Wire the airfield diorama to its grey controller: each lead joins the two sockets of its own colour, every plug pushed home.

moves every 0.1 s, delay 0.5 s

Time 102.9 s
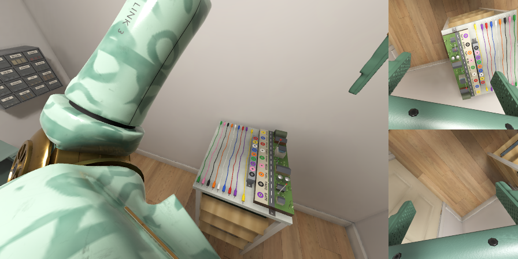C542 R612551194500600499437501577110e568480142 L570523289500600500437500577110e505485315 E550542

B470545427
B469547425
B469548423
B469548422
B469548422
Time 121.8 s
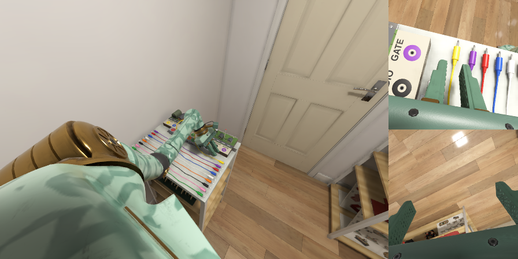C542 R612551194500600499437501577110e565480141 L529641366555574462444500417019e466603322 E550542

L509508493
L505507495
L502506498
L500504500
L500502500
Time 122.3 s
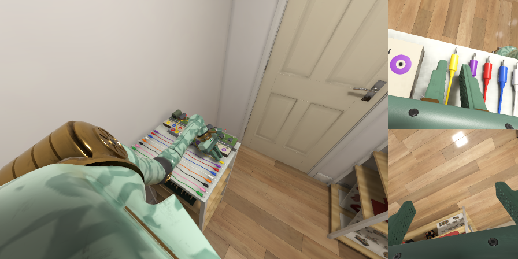C542 R612551194500600499437501577110e565480141 L534647362555574462444500417019e469605319 E550542

hold
hold
L500500500500500500482
hold
hold
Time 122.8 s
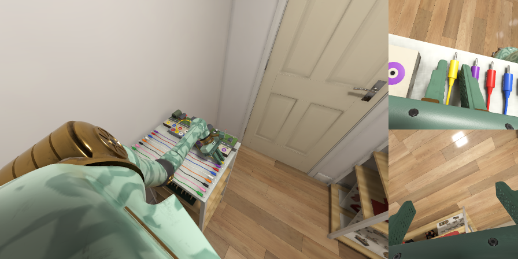C542 R612551194500600499437501577110e565480141 L536650360555574462444500417019e471606318 E550542

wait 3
L498484503502501499500
L496467508504503499500
L493453517510508498500e494492514
L493447526516512497500e496486521
L493446537519513496500e499480528
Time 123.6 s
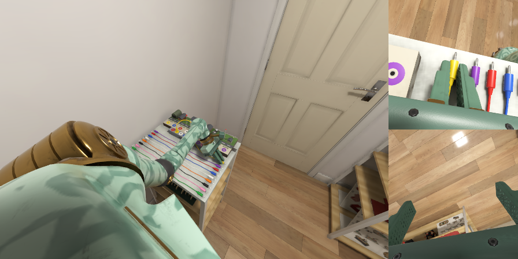C542 R612551194500600499437501577110e565480141 L536651360555574462444500417011e471606318 E550542

L493449544520513496500e502475531
L492453550521512497500e506473530
L491457553522511497500e508471529
L488460556522510498500e509470527
L486463558522509499500
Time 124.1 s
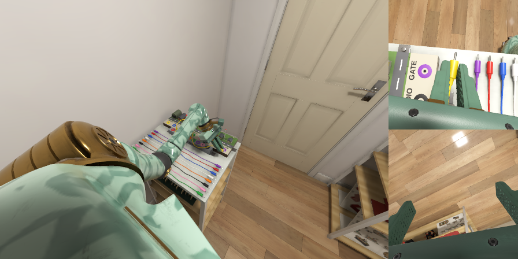C542 R612551194500600499437501577110e565480141 L533631368554579469434516426011e468603323 E550542

L482467559522508500500
L477469560523506501500
L471472559523505503500
L466474557523505505500
L460478554522504506500
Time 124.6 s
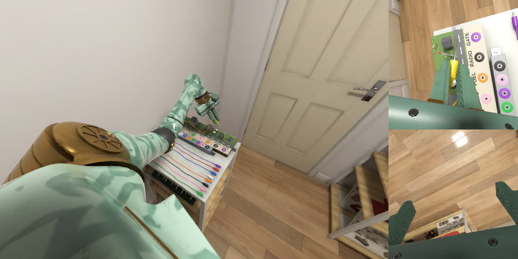C542 R612551194500600499437501577110e565480141 L529608395554584489423543452011e471589338 E550542

L454482552522504507500
L448488549522503509500
L444494543521503511500
L440505534521503512500
L438516525520503513500
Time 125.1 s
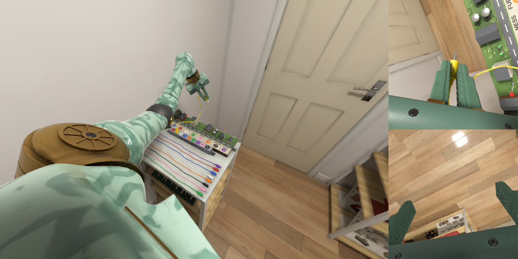C542 R612551194500600499437501577110e565480141 L515593425550585516417552481011e470571349 E550542

L441531510520503514500
L448541497519503515500
L457549485518504516500
L465552479516504516500e461543459
L471555476514504515500e471539459
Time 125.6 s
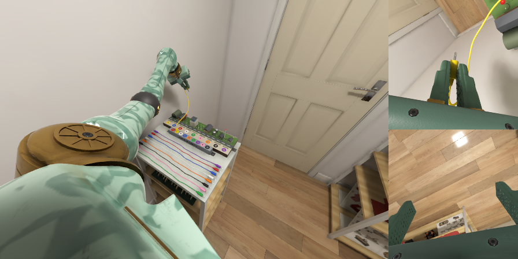C542 R612551194500600499437501577110e565480141 L487590447537582544408540504011e459562353 E550542

L476555477511503512500
L482551482506502507500
L488544486
L494534492
L498525496500500500500
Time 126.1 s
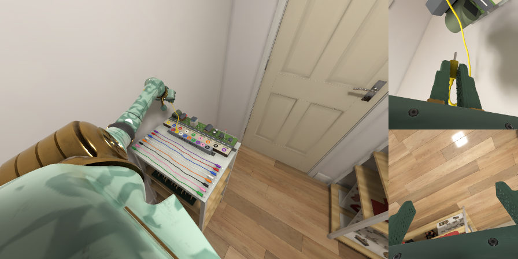C542 R612551194500600499437501577110e565480141 L464612443520571567402510518011e437582339 E550542

L500514498
hold
hold
hold
hold
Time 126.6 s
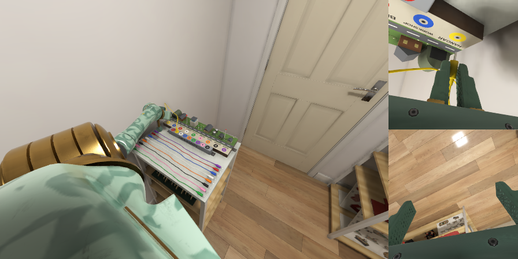C542 R612551194500600499437501577110e565480141 L457635436516567573402500521011e431593326 E550542

hold
hold
L500499500
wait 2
L500501501
L501504501
L501507500
L500509499
hold
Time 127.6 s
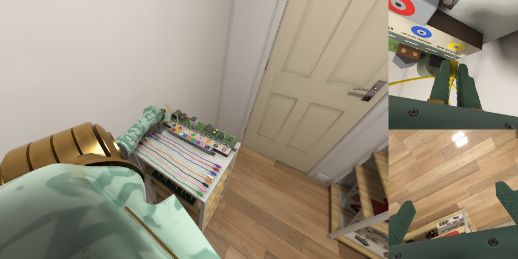C542 R612551194500600499437501577110e565480141 L458637436516567573402500521011e432594325 E550542

L500502500
hold
hold
L500505500
L500510500
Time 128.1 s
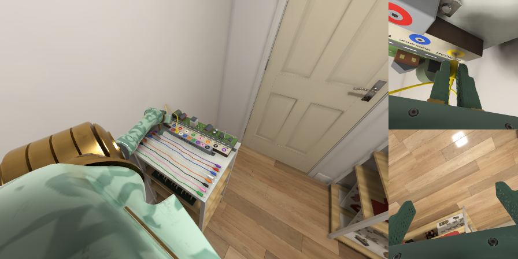C542 R612551194500600499437501577110e565480141 L458640436516567573402500521011e433594326 E550542

L500515499
L499518499
L499517498
L499515498
L500508499
L500502499496500501510
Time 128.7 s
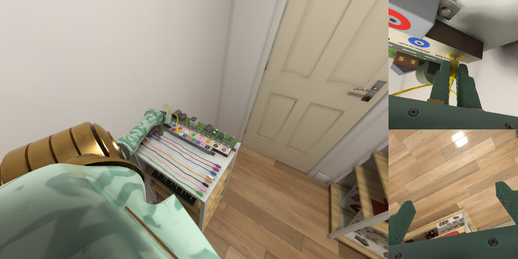C542 R612551194500600499437501577110e565480141 L458641436516566573402500521011e433595326 E550542

L500500500497500501507
L501496501
hold
hold
hold
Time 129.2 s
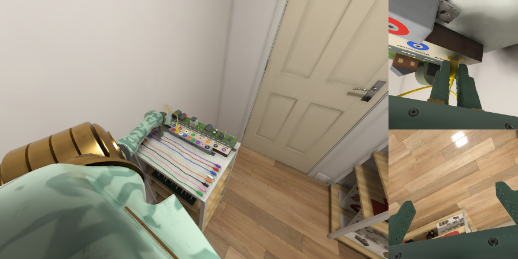C542 R612551194500600499437501577110e565480141 L458642436516565574402500521013e434595326 E550542

hold
hold
hold
L500488503
L500479505
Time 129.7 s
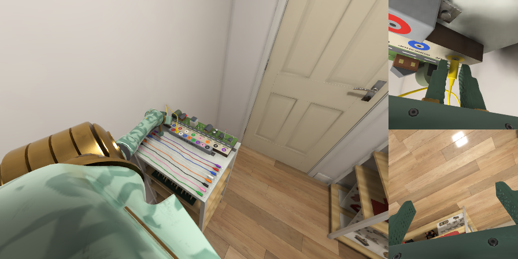C542 R612551194500600499437501577110e565480141 L458642436515567573402499521018e434595326 E550542

L500483505
L501494503
hold
hold
L500500500
L500500500500500500491
